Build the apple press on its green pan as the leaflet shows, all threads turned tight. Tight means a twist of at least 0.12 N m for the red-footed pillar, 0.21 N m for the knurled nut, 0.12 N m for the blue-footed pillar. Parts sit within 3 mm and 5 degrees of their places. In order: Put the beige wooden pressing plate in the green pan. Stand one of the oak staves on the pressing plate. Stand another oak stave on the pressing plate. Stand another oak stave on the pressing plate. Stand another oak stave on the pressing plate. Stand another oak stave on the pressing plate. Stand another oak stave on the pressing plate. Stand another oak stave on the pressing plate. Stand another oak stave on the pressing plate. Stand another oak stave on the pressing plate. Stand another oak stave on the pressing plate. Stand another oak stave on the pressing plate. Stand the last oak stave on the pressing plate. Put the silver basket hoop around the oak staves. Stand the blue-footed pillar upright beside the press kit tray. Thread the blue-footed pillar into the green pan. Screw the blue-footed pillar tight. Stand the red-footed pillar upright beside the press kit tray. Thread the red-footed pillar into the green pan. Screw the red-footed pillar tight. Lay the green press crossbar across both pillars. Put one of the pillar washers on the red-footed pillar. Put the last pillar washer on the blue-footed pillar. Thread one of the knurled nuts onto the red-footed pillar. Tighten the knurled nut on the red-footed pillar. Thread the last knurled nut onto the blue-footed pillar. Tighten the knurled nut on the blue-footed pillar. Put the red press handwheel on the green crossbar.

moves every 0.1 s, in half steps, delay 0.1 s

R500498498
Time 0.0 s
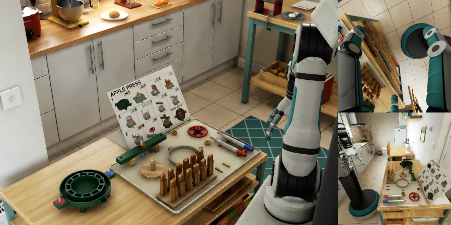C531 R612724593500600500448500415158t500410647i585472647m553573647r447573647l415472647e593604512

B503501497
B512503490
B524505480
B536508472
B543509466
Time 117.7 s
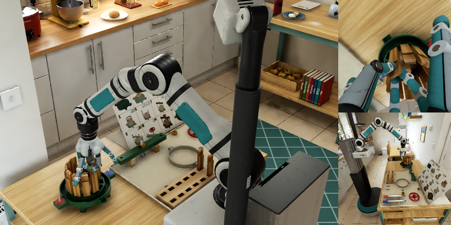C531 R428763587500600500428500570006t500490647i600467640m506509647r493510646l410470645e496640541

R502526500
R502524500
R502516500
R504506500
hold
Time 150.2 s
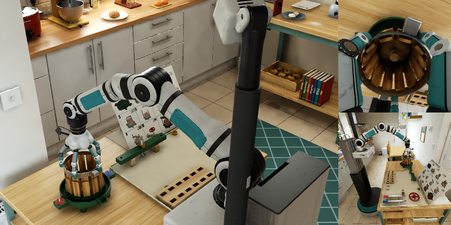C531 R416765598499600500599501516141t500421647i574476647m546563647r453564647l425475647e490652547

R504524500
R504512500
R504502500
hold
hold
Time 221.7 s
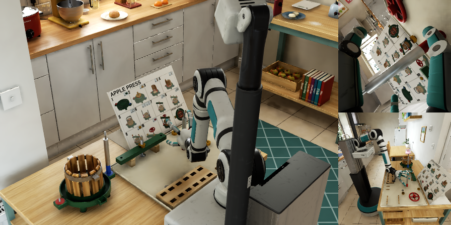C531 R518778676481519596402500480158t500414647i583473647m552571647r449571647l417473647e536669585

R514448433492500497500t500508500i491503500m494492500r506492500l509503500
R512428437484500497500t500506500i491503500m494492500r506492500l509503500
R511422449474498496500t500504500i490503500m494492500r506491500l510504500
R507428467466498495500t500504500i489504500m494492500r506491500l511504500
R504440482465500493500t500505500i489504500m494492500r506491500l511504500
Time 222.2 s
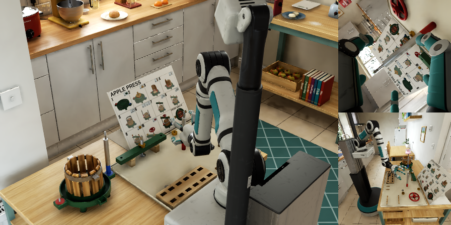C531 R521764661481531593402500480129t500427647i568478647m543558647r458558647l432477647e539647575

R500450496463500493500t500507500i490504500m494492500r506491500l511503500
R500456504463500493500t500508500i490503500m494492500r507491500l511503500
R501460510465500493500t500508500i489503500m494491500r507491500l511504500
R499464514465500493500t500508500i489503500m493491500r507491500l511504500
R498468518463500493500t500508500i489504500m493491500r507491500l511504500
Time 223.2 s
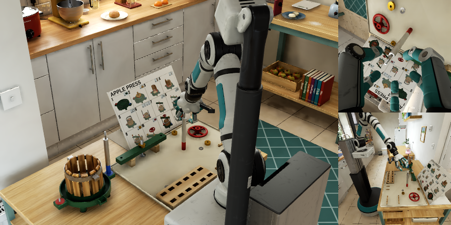C531 R520746665489584553402500480068t500452647i536489647m523532647r478531647l465489647e542626557

R495484528463500491500t500511499i494502499m495493499r504495499l506502499
R493488530463500493500t500511499i494502499m496494499r504495499l506502499
R495492530465500493500t500511500i496501500m497495500r503496500
R495496530467500493500i499500500m499499500r500499500l501500500
R495502528468500495500t500504498i491502496m494492496r505492496l508503497
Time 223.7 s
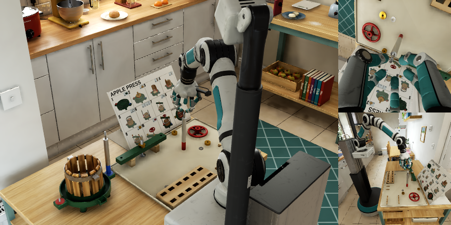C531 R519743673496598521402500480039t500470646i525492647m515521647r485521647l476492646e540638569

R496510524472500495500t500501500i499500500m499499500r501499500l500500501
R499520516482500496500t500503501i500500501r500500501l500500501
R497526506490500497500t500506498i494502497m496494497r504495497l506502497
R500520498t500501500i501500500m501501500r499501500l499500500
Rt500500501i502499501
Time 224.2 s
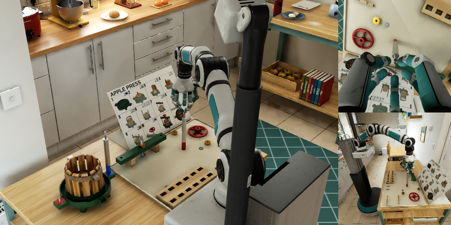C531 R518747678500600500402500480029t500476646i521493646m513517646r487517646l479493646e538658581

Rr497504502
hold
hold
R500510498
R502526496
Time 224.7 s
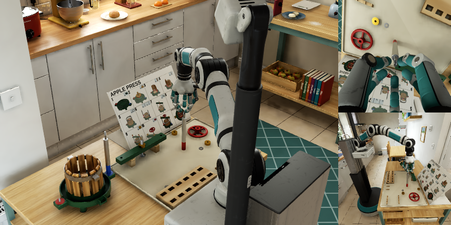C531 R518749678500600500402500480032t500476647i522492646m514519646r486519646l477493646e537659582

R503550494
R503568494
R502562496
R502542496
R500520496
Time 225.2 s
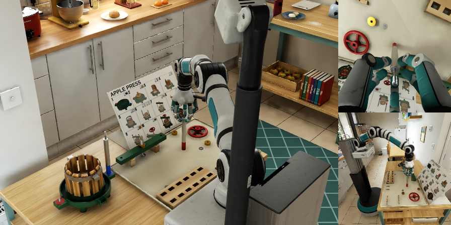C531 R518762678500600500402500480032t500476647i522492646m514519646r486519646l477493646e537665584

hold
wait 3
Rt500502499
Rt500506499i496502500m498497500r502497500l503501500
Rl504501500
Rt500505500i495502500m497496500r503496500
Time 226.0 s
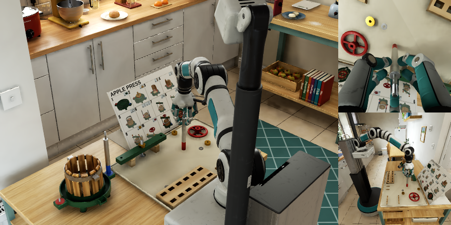C531 R518765678500600500402500480030t500479646i522493647m514519646r486519646l478493646e537666584

Rt500504500i495501500m497496500r503496500l504501500
Rt500504500i495501500r503496500l504501500
Rt500504500i495502500m497496500r503496500l504501500
Rt500499500i499500500m500499500r502498500l504502500
Rm500500499r500500499l504502500
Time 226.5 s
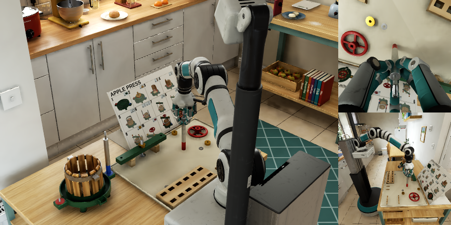C531 R518765678500600500402500480018t500485647i516495647m510514647r490514647l484494646e537666584

Rt500503499i495502498m497496498r503496498l502501499
Rt500512495i484506491m490487492r509487492l513504492
Rt500517491i477508485m486481486r514481486l520507486
hold
R502486498
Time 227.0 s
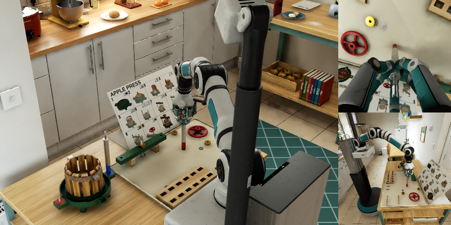C531 R518765678500600500402500480015t500486647i514495647m509513646r490512647l486495646e537666584

R502470498
R498444496
R497420492t500516490i477507485m487481486r515481485l520507486
R485396485500498500500t500518489i475508483m485479483r516479482l522508484
R472384473500494500500t500520487i472508480m484477481r518477480l525509482
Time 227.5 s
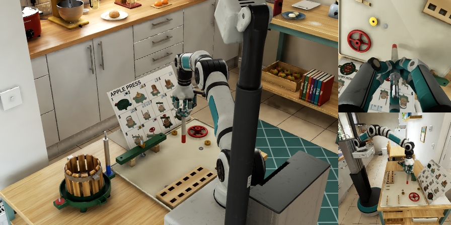C531 R518752677500600500402500480014t500486646i514495647m509513646r490512647l486495646e537660582

R454384460500490500500i471509479m483476480r519476479l526509481
R441392446500488500500
R426406435500486500500m483476479
R418418430500486500500
R413430424498484500500
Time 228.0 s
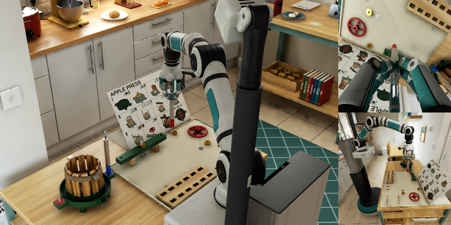C531 R502725664500600501405501470014t500486646i514495647m509513646r491512646l486496646e533642570

R409440421498480500500
R405450419498480500500
R403456417500480502500
R403464417500478502500
R403470415498478500500
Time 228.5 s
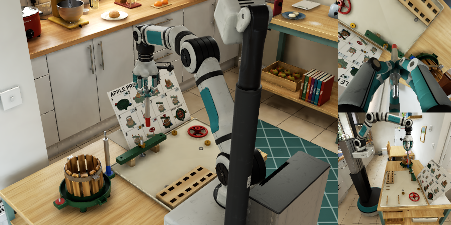C531 R476711643500600501412500453014t500486646i514495647m509513646r491512646l486496646e526630556

R401478415498478500500
R399484414500476500500t500521486r519476478l525509482
R399488414500476502500
R401492415500476502500
R401498417498478500500
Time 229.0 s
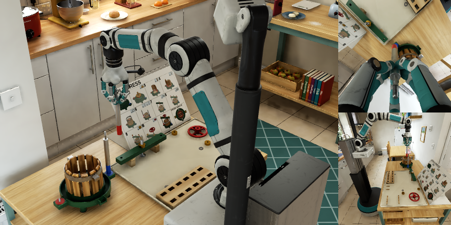C531 R449707620500600501424501435014t500486646i514495647m509513646r491512646l486496646e517627545

R401504417498478500500
R401510417500478502500
R401516415500478502500
R403522417500478502500
R405534419500478502500
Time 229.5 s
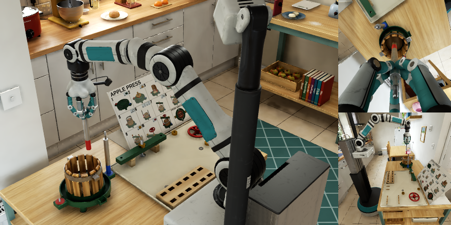C531 R421710597501600501439501421014t500486646i514496647m509513646r491512646l486496646e504631539

R409546423500480502500
R414558426498482500500
R429576437498486500500
R444596451500490502500
R470606473500494502500
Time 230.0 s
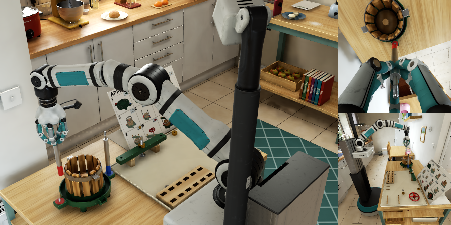C531 R397727578501600500453501412014t500486646i514496647m509513646r491512646l486496646e489644535

R491606491t499521486i472508479m483475479l524509483
R504584500
R506554501
R504524500
hold
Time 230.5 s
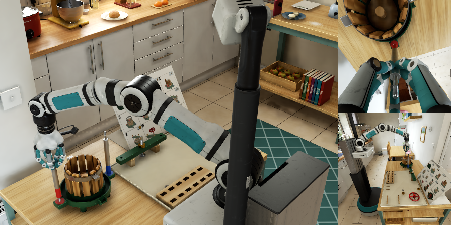C531 R394749576501600500454500411014t500486646i514495646m509513646r491512646l486496646e482654535

hold
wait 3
R508496501
hold
hold
hold
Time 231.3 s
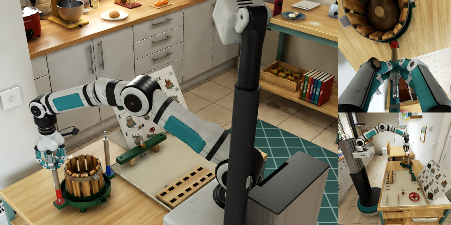C531 R395750576501600500454500411014t500486646i514495646m509513646r491512646l486496646e483654535

R504500502
R504504502
R504506502
R502508500t499521486l523509484
R504512498
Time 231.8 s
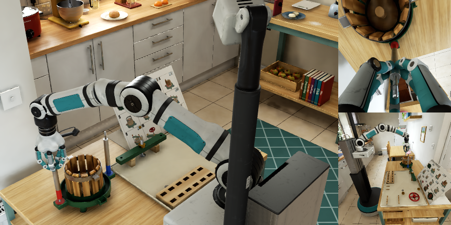C531 R395751577501600500454500411014t500486646i514495646m509513646r491512646l486496646e482654536

R504514498
hold
R504514500500500500500
hold
Rt499521486i472508480
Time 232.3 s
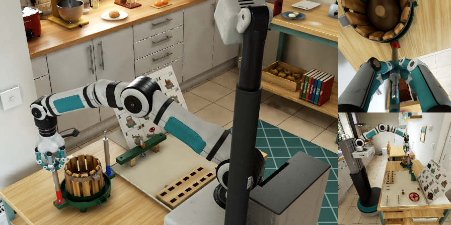C531 R394751577500600501454500411014t500486646i514495646m509513646r491512646l486496646e482655536

R506512499t499521486
R506504499t499521486
R506496499t499521486
R506488499t499521486
R506480499t499521486r519475477
R504480498t499521486
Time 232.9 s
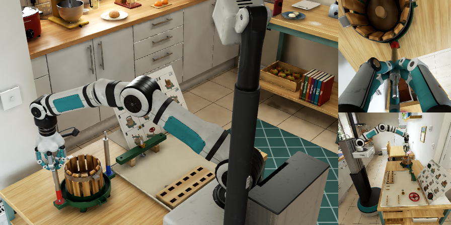C531 R395751577500600500454500411014t500486646i514495646m509513646r491512646l486496646e482654536

Rt498521486
Rt498521486
Rt498521486
R504498500t498521486
R504502500t498521486m482475478l522508485
R504508500t498521486
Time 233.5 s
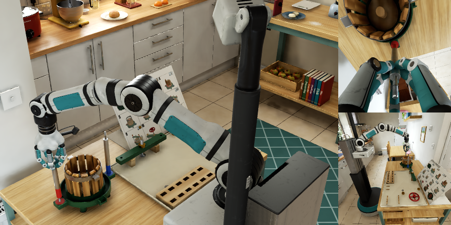C531 R395749576500600500454500411014t500486646i514495646m509513646r491512646l486496646e483653535

R504510500t498521486
R504510500t498521486
R502512500t498521486
R504514498t498521486
R504516498t498521486
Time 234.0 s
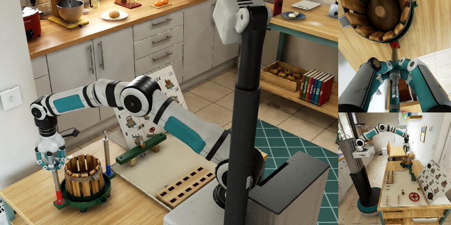C531 R395751577500600500454500411014t500486646i514495646m509513646r491512646l486496646e482655536

Rt498521485l522509485
Rt498521485
Rt498522485
R504498500500502500500t498520487i474507483m484477481r518477480l519508488
R504498500500516500500t498517489i478506486m486480484r516480483l515507491
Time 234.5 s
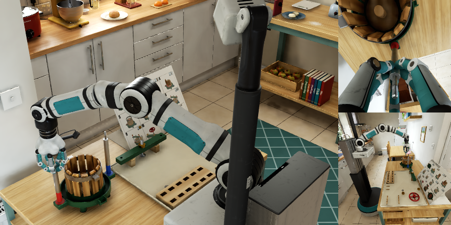C531 R395754576500600500454500411014t500486646i514495646m509512646r491512646l486496646e482656536

R504498500500536502500t498515491i481505488m488482487r515483485l512506493
R504498500500566502500t498514492i483505490m489484489r514484487l510505494
R502498500500592500500t498513493i485504492m490486490r512486489l509504495
R502498500500602500500t498512493i486504492m490487490
R502500500500604500500t498512493m491488491r511487490
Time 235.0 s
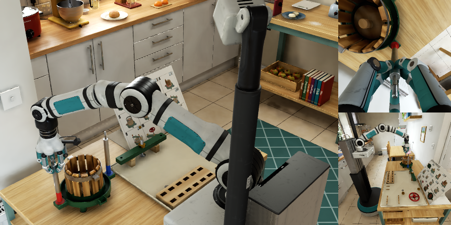C531 R395754576500600500414500449015t500485646i514494647m510512646r491512646l486495646e482655536

R504500500500606500500t498512494i487504493m491488492
R504498500500606500500t498511494r510488491
R502500500500606500500t498511494m491489492l508503495
R502500500500606502500t498511494i488504493
R504500500500606502500t498511494
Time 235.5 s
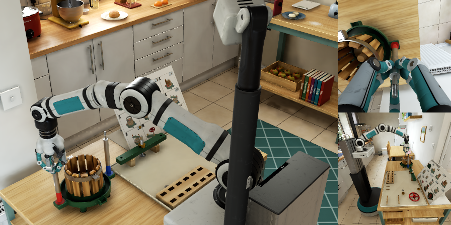C531 R395754576500600500410500543015t500485647i514494647m510512646r491512646l485495646e482656536

R504500502500606500500t498511494l508503496
R502500502500606500500t498511494
R502498500500604500500t499511494m491489493
R504498500500604500500t499511494
R504500502500606500500t499511494
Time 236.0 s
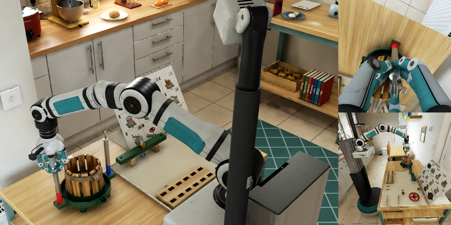C531 R395754576500600500486500599015t500485647i514494647m509512646r491512646l485495646e482656536

R504500502500606502500t499511494
R504500500500606502500t499511494m492490493
R504500500500606500500t499511494
R504500502500606500500t499511494r510488492
R504500500500606500500t499511494
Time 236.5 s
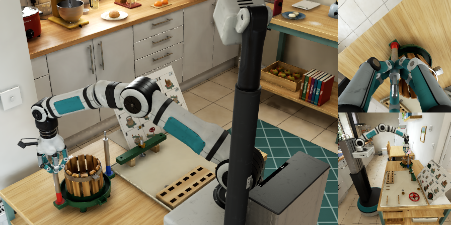C531 R395754576500600500575500566015t500485647i514494647m509512646r491512646l485495646e482655536

R504500500500606500500t499511494
R504500500500604500500t499511494r510488491
R504500500500598500500t499511494i489504494
R504500500500562500500t499511494
R504500500500522500500t499511494
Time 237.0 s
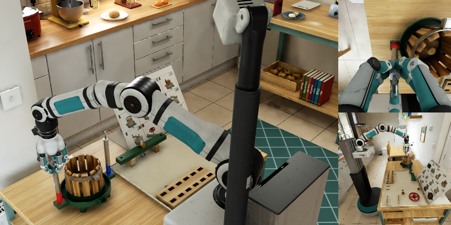C531 R395754576499600500598501480015t500485647i514494647m509512646r491512646l485495646e482655536

Rt499511494
Rt499511494
Rt499508496i491503496m494492495r507491494l507502497
R504500500500496500500t500503499i497501499m498497498r503497498l502501499
R504500500500494500500t500499500i501500500m500501500r500501500l499500500
R504500500500488500500
R504500500500476500500m501500500r500501500l499500500
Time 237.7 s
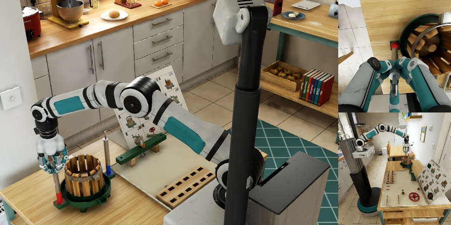C531 R395754576499600500597500477017t500484647i515494647m510513647r490513647l484495647e482655536

R504500500500444500500t500499500i501500500m501500500
R504498500500412500500t500497500i503499500m502502500r498502500l497499500
R504498500500398500500t500495499i504498499m502503499r498503499l496499499
R502496500500396500500t500497499
R502498500500396500500i502499500m501502500l499500500
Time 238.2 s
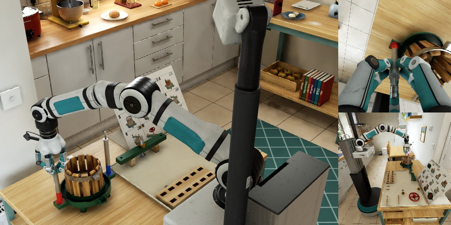C531 R395754577500600500594500535023t500480647i518493647m511515646r488515647l481494646e482656536

R504498500500396500500i501500500
R504498498500396502500
R504496498500396502500
R504496500500396500500i500501500
R504498500500396500500
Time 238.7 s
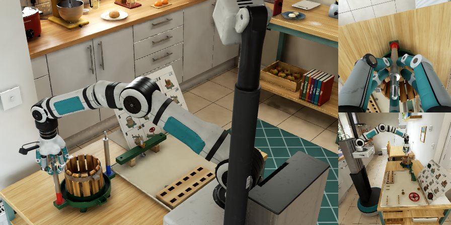C531 R395754576500600500524500597026t500479646i520493646m512517646r487517646l480493646e482655536

R502498500500398500500
R502498500500398500500
R504498500500396500500
R504498500500396500500
R504496500500396500500
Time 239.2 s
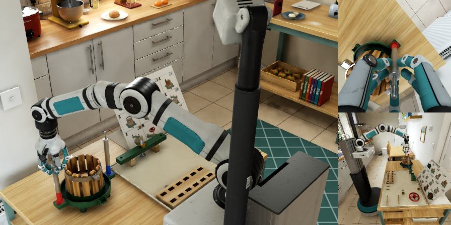C531 R395754577500600500433500575026t500479646i520494646m512517646r487517646l480493646e482656536

R504496500500396500500
R504498498500396500500
R504498498500396500500
R502498500500396500500
R502496500500396502500
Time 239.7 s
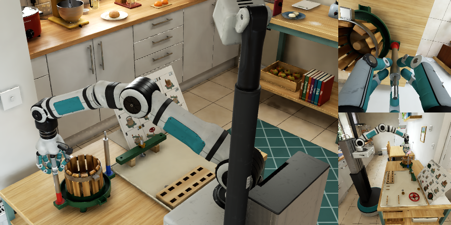C531 R395754576500600500401500487026t500479646i520494646m512517646r487517646l480493646e482656536

R504498500500396500500
R504498500500398500500
R504498500500398500500
R504496500500396500500
R504496498500396500500
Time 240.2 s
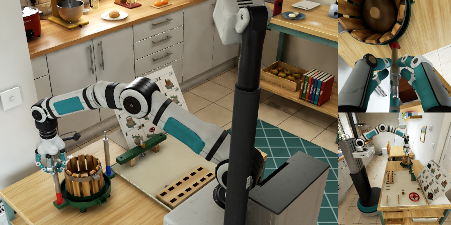C531 R395754577500600500454500411026t500479646i520494646m512517646r487517646l480493646e482656536

R504498498500396502500
R504498500500396502500
R502498500500396500500
R502498500500396500500
R504498500500406500500
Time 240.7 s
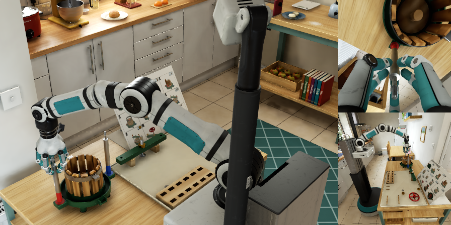C531 R395754577500600500548500412026t500479646i520494646m512517646r487517646l480493646e482656536

R504496500500444502500
hold
R504498500500498500500
hold
hold
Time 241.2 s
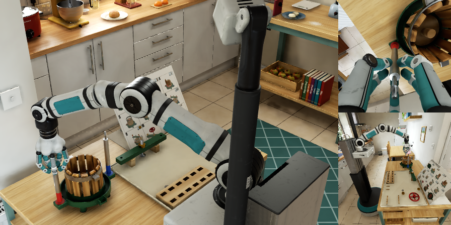C531 R395754577500600500581500441026t500479646i520494646m512517646r487517646l480493646e482656536

R504496498500502500500t500501500i498500500m499499500r501499500l501501500
R504496498500506500500t500504500i496501500m498497500r503497500l504501500
R504498500500508500500i496501500m497496500l504501500
R502498500500510502500t500504500i495502500r503497500l505501500
R504498500500520502500t500504500i495502500m497496500r502496500l505502500
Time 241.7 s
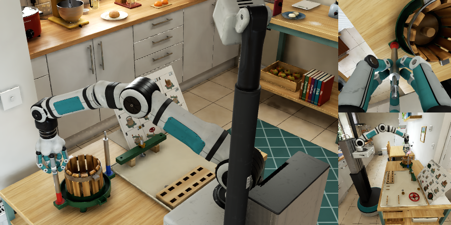C531 R395754576500600500579500439021t500482646i517494647m511515646r489515646l483494647e482656536

R504496500500534500500t500504500i499500500m500499500r499500500l499500500
R504498500500562500500t500501499i496502498m498497498r502497498l504501498
R502500500500590500500t500504497i492503495m495494495r505493495l510502494
R504498500500604500500t500507495i488505492m491490492r508489493l514503492
R504498500500606500500m491491493l513503493
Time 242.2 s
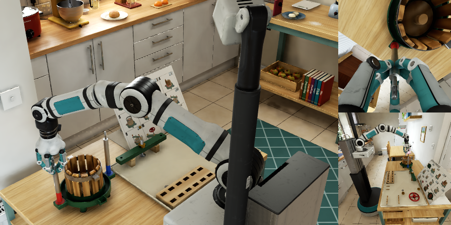C531 R395754577500600500543500410017t500484646i514495647m510513646r490514646l484495647e482655536

R502496500500608500500
R502496500500608500500i489505494
R502496500500608500500
R502496500500606500500r506491494
R502496500500606500500
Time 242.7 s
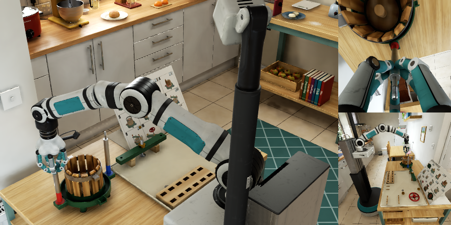C531 R395754576500600500447500415016t500485645i514495646m510512646r491513646l485495646e482656536

R502496500500608500500
R502496500500608500500
R504496500500606500500
R504496500500606500500
R502496502500608502500
